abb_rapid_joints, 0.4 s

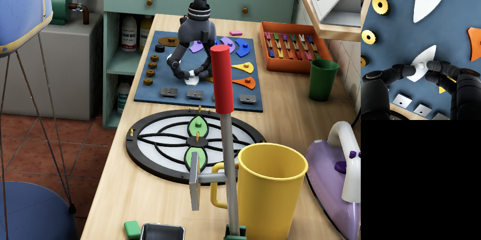R joints 108 24 -114 115 -68 8 142, 658 -40 857, -1 0 -100, 80 60 -1, 21, tips 0 -22 159, 15 21 160, -15 21 160. Torso joints 614. Base. Camera 869 -1579 1522, -14 88 -46, 98 19 7
MoveAbsJ [108.1,23.8,-114.2,115.0,-68.3,8.3,142.1], vmax, fine, tool0;
g_MoveTo 20.7;
Set_thumb [0.0,-22.4,158.5];
Set_index [15.2,21.1,159.5];
Set_middle [-15.2,20.5,160.3];
Set_torso [613.6];
Set_base [0.0,0.0,0.0];

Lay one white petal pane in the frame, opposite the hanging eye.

g_MoveTo 9.9;
Set_thumb [0.0,-17.4,158.5];
Set_index [15.2,14.8,160.0];
Set_middle [-15.2,13.7,160.4];
